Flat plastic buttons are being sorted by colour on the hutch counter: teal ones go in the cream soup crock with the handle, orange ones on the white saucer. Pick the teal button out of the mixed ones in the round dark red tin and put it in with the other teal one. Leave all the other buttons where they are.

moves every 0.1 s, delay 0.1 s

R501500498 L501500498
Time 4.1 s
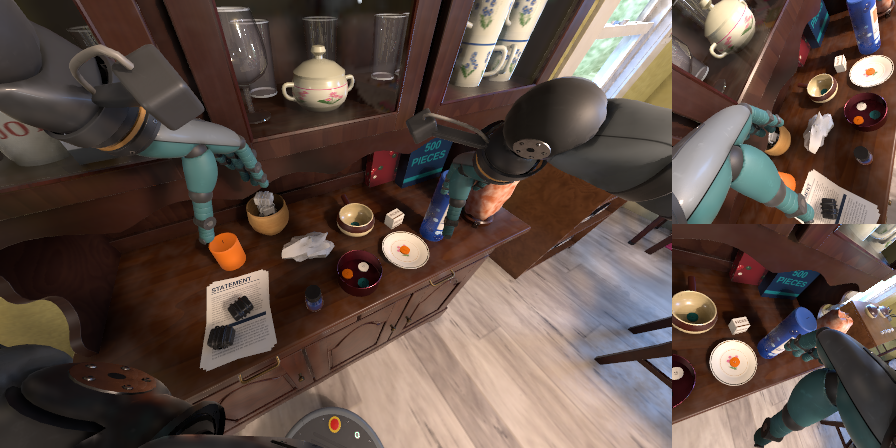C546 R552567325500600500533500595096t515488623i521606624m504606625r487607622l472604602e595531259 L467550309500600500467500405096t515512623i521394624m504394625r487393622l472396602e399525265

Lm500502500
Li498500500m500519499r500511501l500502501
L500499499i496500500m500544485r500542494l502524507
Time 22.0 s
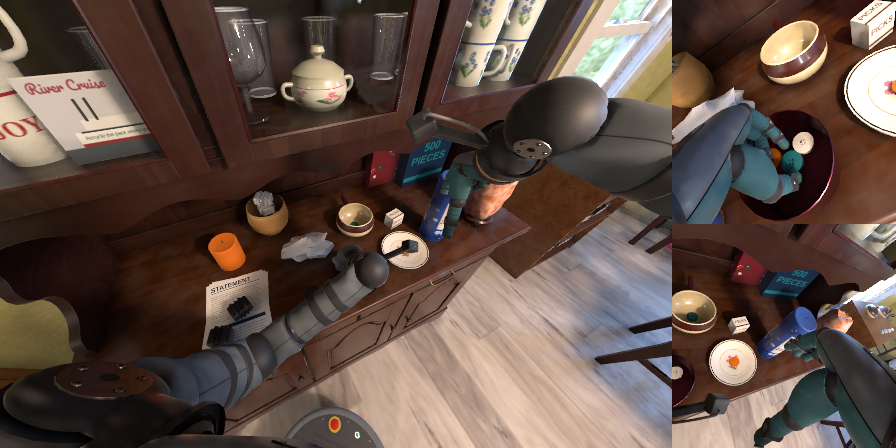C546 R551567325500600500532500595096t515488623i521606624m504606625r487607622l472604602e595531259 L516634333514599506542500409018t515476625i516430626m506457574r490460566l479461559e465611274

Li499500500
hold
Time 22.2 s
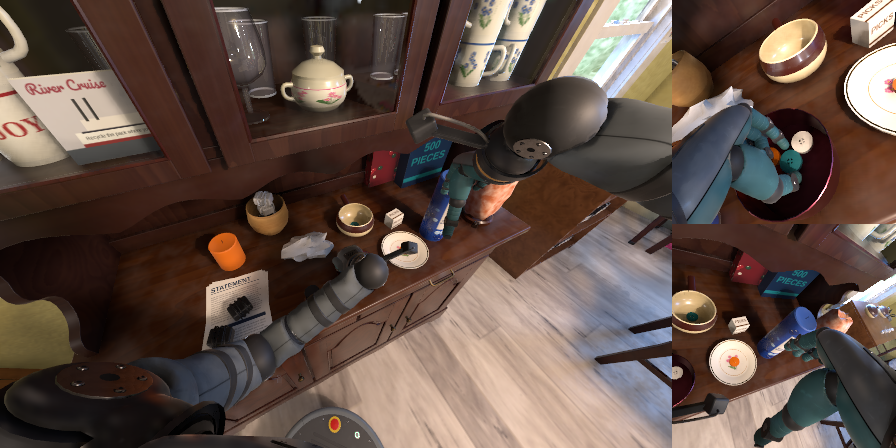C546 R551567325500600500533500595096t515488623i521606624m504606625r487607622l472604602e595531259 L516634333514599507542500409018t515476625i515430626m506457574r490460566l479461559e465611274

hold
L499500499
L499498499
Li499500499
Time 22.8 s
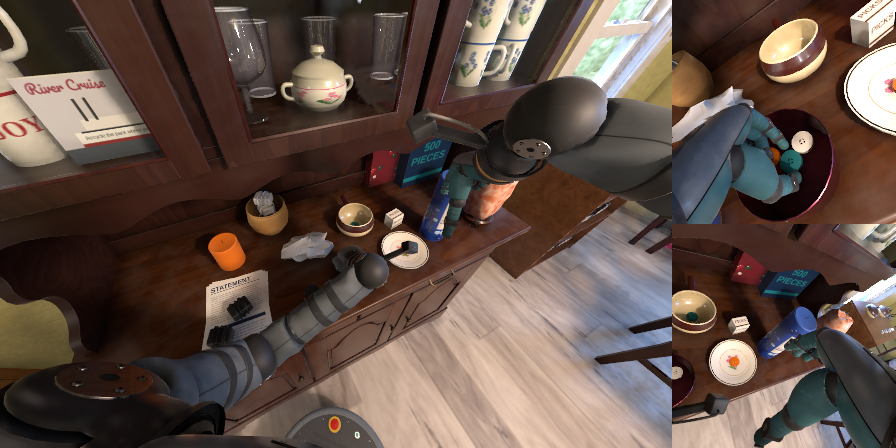C546 R551567325500600500532500595096t515488623i521606624m504606625r487607622l472604602e595531259 L516634333514599506542500409018t515477625i515431625m506457574r490460566l479461559e465611274

Li500500501
Li500500501
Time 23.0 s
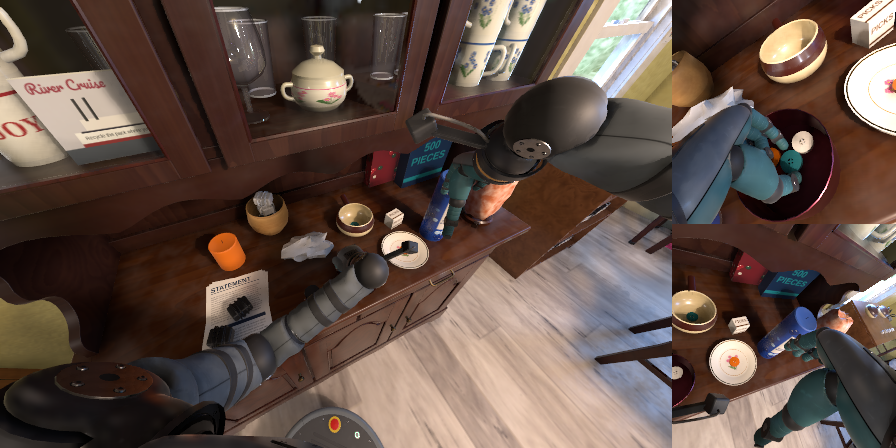C546 R551567325500600500532500595096t515488623i521606624m504606625r487607622l472604602e595531259 L516634333514599506542500409018t515477625i515431625m506457574r490460566l479461559e465611274

hold
L500499500t500497500i500504500
Lt500494500i500507500
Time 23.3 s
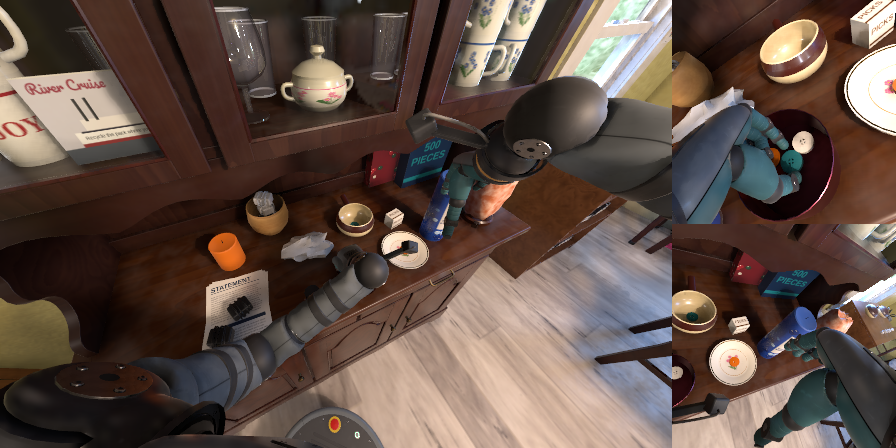C546 R551567325500600500532500595096t515488623i521606624m504606625r487607622l472604602e595531259 L516634333514599506542500409018t515477625i515430626m506457574r490460566l479461559e466611274

L499499499
Lt500495500i501507500
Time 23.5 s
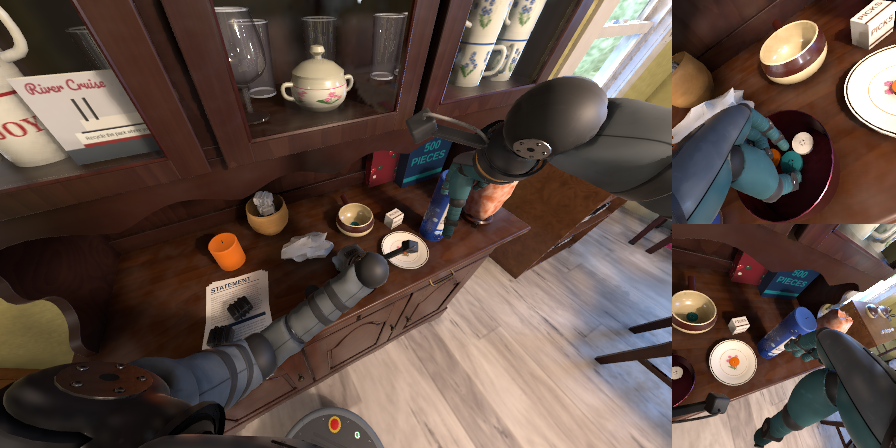C546 R551567325500600500532500595096t515488623i521606624m504606625r487607622l472604602e595531259 L516633333514599506542500409013t515473625i515434626m506457574r490460566l479461559e466611275

Lt500495500i501507500
Li501507500
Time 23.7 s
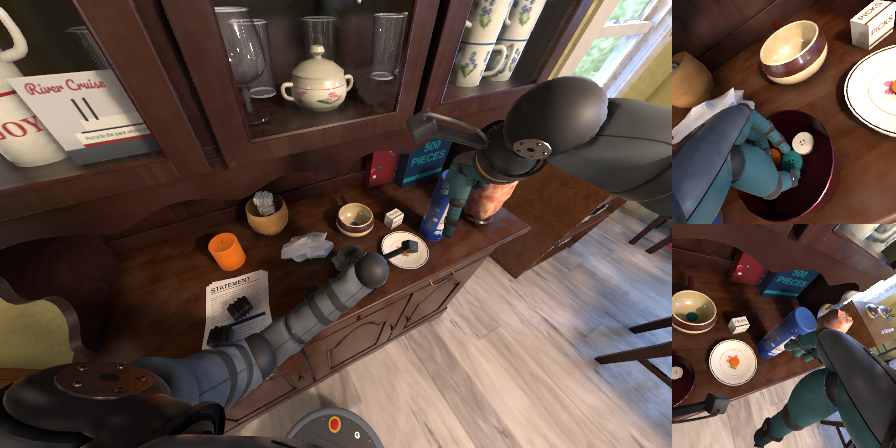C546 R551567325500600500532500595096t515488623i521606624m504606625r487607622l472604602e595531259 L516633333514599506542500409008t515470625i516438626m506457574r490460566l479461559e466611274

Lt500495500i501507500
Lt499500500i501508500
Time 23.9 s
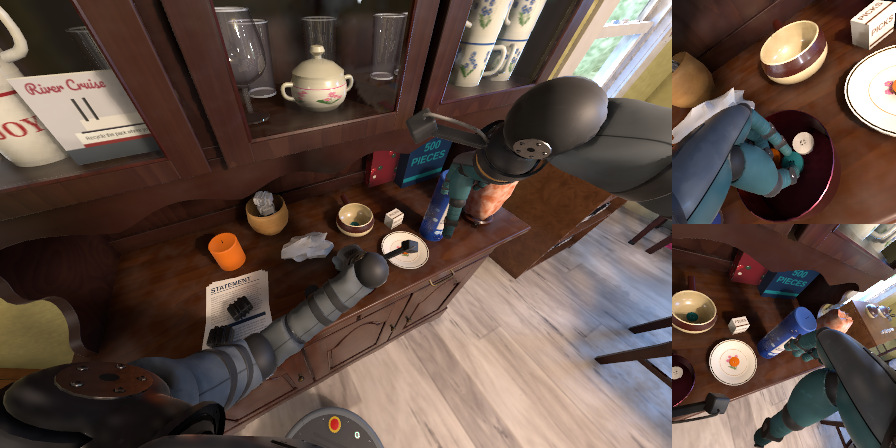C546 R551567325500600500532500595096t515488623i521606624m504606625r487607622l472604602e595531259 L516633333514599506542500409004t515468625i516442626m506457574r490460566l479461559e466611275

Lt500498499i501505499
Lt500493498i501507497m500500499r500500499l500499499
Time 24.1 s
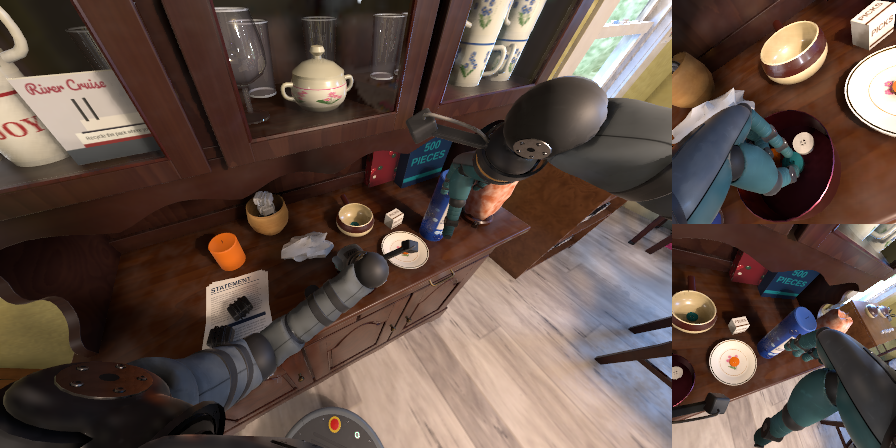C546 R551567325500600500532500595096t515488623i521606624m504606625r487607622l472604602e595531259 L516633333514599506542500409003t515468625i516444627m506457574r490460566l479461559e466611275

Lt501490497i501507496m500500497r500500497l500500497
hold
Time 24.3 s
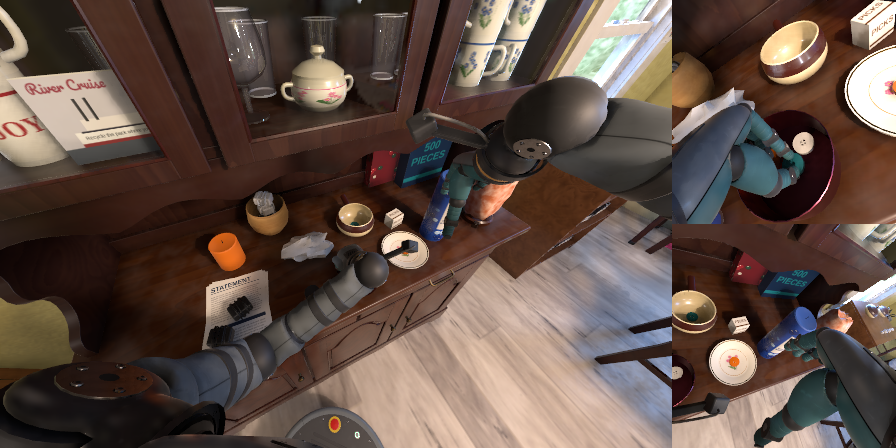C546 R551567325500600500533500595096t515488623i521606624m504606625r487607622l472604602e595531259 L516633333514599506542500409004t515470625i517446626m506457573r490460565l479461558e466611275

Lm500500497r500500497l501500497
Li501508497m501500497r500500497l501499497
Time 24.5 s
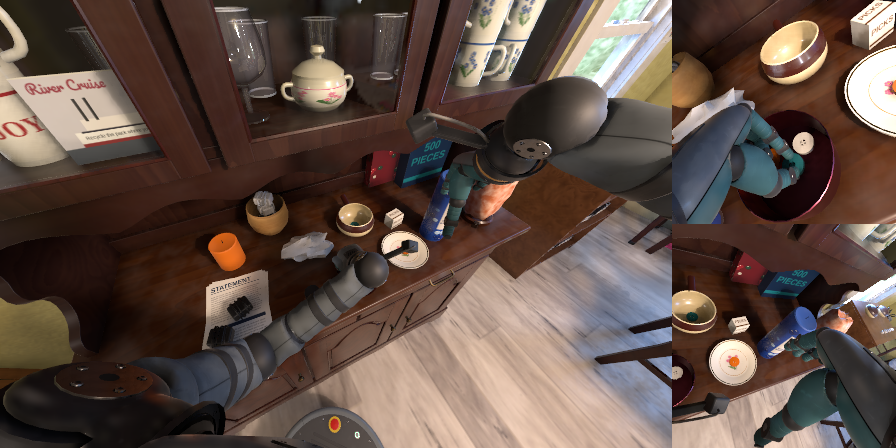C546 R551567325500600500533500595096t515488623i521606624m504606625r487607622l472604602e595531259 L516633333514599506542500409004t515469625i516444626m506457571r490460563l479461557e466611275

hold
Lm500500497r500500497l500500498
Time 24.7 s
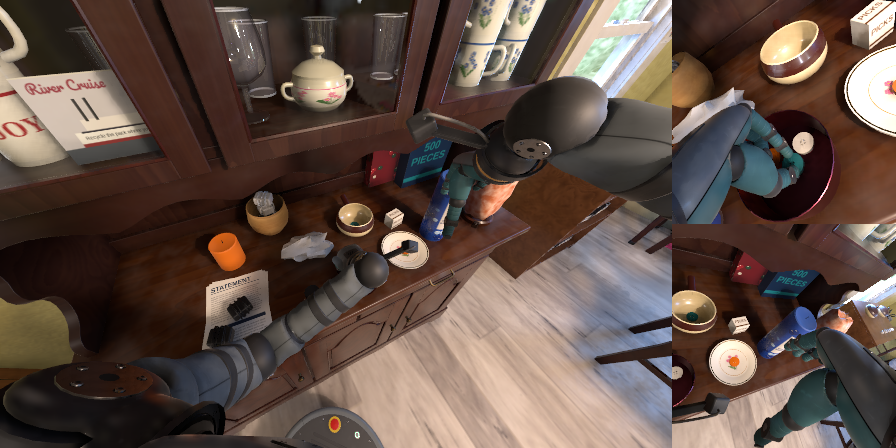C546 R551567325500600500532500595096t515488623i521606624m504606625r487607622l472604602e595531259 L516633333514599506542500409004t515469625i516444626m506457570r490460562l479460555e466611275

L499498499
L499496499m500500497r500499498l500499498
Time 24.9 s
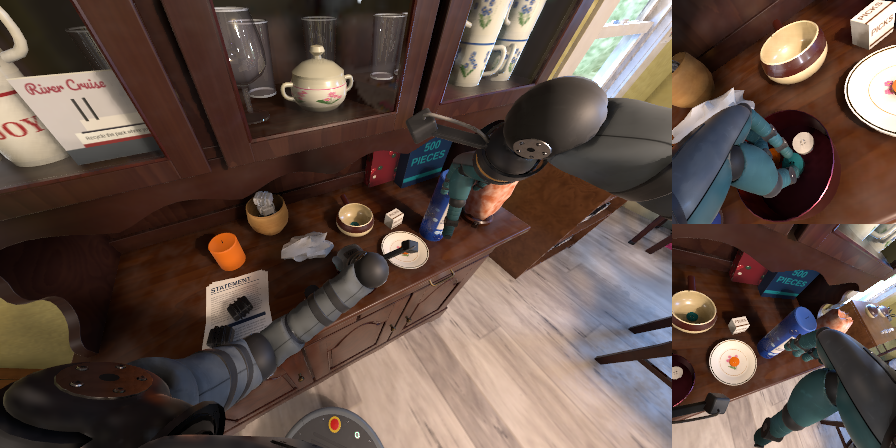C546 R551567325500600500532500595096t515488623i521606624m504606625r487607622l472604602e595531259 L516633333514599506542500409004t515469625i516444626m506457568r490460560l479460554e466611275

L499493499
L499491499
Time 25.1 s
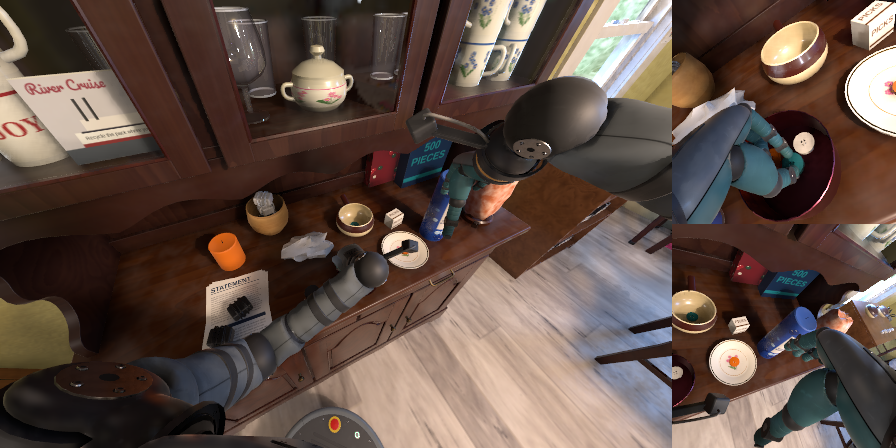C546 R551567325500600500532500595096t515488623i521606624m504606625r487607622l472604602e595531259 L516632333514599506542500409004t515469625i516443626m506456567r490459559l479460553e466611275

L499487499499500501500m500499498r499499499
L500483499499500503500
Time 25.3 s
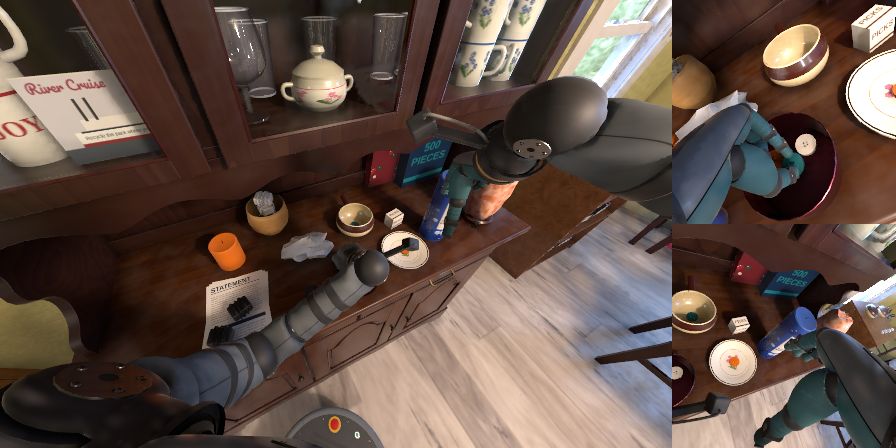C546 R551567325500600500532500595096t515488623i521606624m504606625r487607622l472604602e595531259 L516629333513599506542500409004t515469625i516443626m507456565r490459559l479459552e467610276

L500478500500500503500
L500475502502501502500
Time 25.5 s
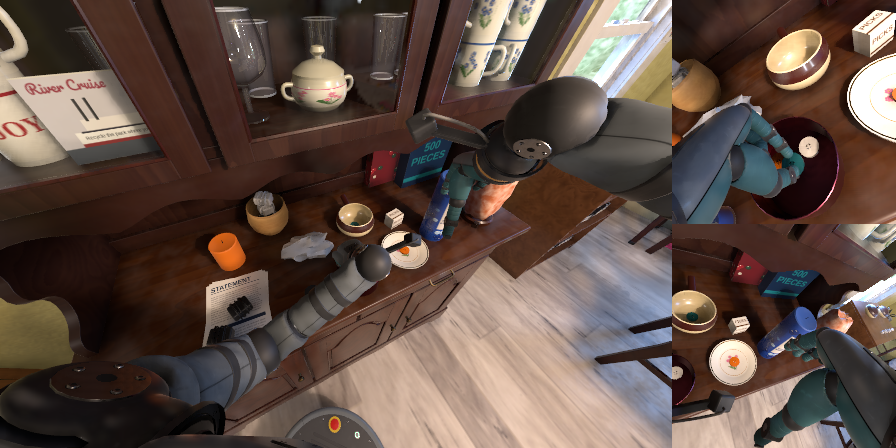C546 R551567325500600500532500595096t515488623i521606624m504606625r487607622l472604602e595531259 L516626333511599506542500409005t515469625i516443626m507456564r490458558l479459552e469609278

L500476510506504503500
L501479519510507505500
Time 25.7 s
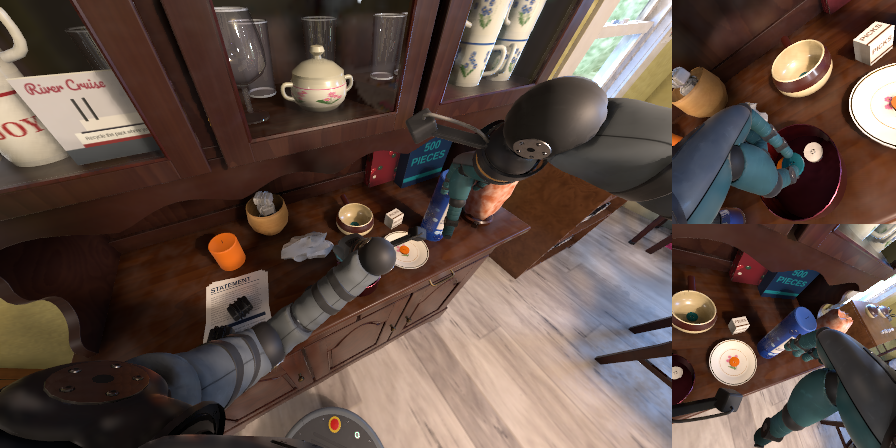C546 R551567325500600500532500595096t515488623i521606624m504606625r487607622l472604602e595531259 L516620334510599508541503409005t515469625i516443626m507455564r490458558l479459552e470607281

L500487531512507506500e493489519
L500495541511507506500
